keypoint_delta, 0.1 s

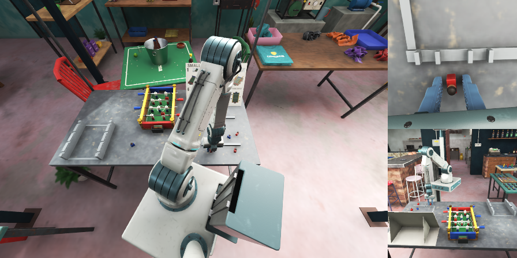R 107 794 379, 0 100 0, 100 0 6, 29. Base. Head -67 56. Camera 811, 0 83 56, 100 0 0

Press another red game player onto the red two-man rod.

R500500499523500502477500499 B500500500 E500500
